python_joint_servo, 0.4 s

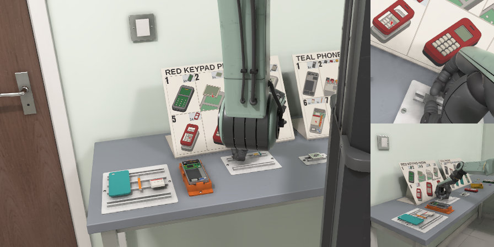R joints 92 4 81 27 -55 -29, 164 -492 808, 18 7 -98, 35 -94 0, 3, tips 22 39 129, 24 69 131, 8 52 90, -13 49 80. Torso joints 790. Base. Camera 8 562 1350, 27 -89 -37, -96 -26 -6
arm.servo_j([1.613, 0.063, 1.410, 0.472, -0.965, -0.508])
arm.gripper.move(0.003)
arm.move_thumb(0.022, 0.039, 0.129)
arm.move_index(0.024, 0.069, 0.131)
arm.move_middle(0.008, 0.052, 0.090)
arm.move_ring(-0.013, 0.049, 0.080)
torso.move(0.790)
base.move(0.000, 0.000, 0.000)

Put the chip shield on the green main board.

arm.servo_j([1.614, 0.062, 1.419, 0.469, -0.972, -0.504])
arm.gripper.move(0.000)
arm.move_thumb(0.022, 0.042, 0.128)
arm.move_index(0.024, 0.066, 0.130)
arm.move_middle(0.008, 0.052, 0.084)
arm.move_ring(-0.013, 0.049, 0.075)
